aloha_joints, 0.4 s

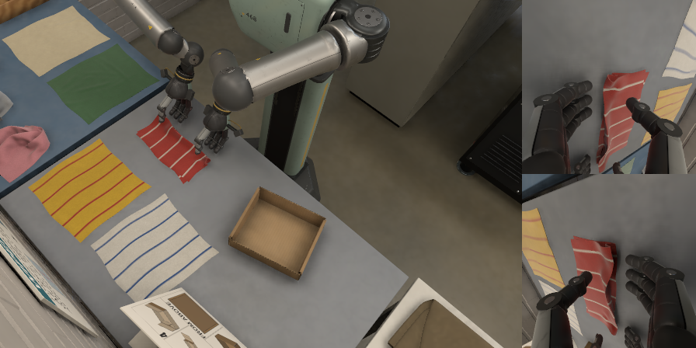R joints 71 56 -125 140 -37 -73 -32, 336 -219 40, 50 -2 -86, -86 6 -50, 50, tips 0 -35 145, 23 33 147, 0 33 147, -23 33 147. L joints 87 -19 -127 114 -81 -40 48, 350 -45 41, 50 -2 -86, 86 -5 50, 50, tips 0 35 145, 23 -33 147, 0 -33 147, -23 -33 147. Torso joints 787. Base. Camera 903 499 1202, -44 -26 -86, -62 78 8
[1.511, -0.337, -2.220, 1.996, -1.414, -0.693, 0.838, 0.40, 0.000, 0.035, 0.145, 0.023, -0.033, 0.147, 0.000, -0.033, 0.147, -0.023, -0.033, 0.147, 1.238, 0.981, -2.189, 2.443, -0.640, -1.283, -0.565, 0.39, 0.000, -0.035, 0.145, 0.023, 0.033, 0.147, 0.000, 0.033, 0.147, -0.023, 0.033, 0.147, 0.787, 0.000, 0.000, 0.000]

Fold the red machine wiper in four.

[1.532, -0.374, -2.212, 2.031, -1.447, -0.665, 0.915, 0.40, 0.000, 0.035, 0.145, 0.023, -0.033, 0.147, 0.000, -0.033, 0.147, -0.023, -0.033, 0.146, 0.836, 1.084, -1.714, 2.484, -0.836, -1.318, -0.623, 0.39, 0.000, -0.035, 0.145, 0.023, 0.033, 0.146, 0.000, 0.033, 0.147, -0.023, 0.033, 0.147, 0.787, 0.000, 0.000, 0.000]
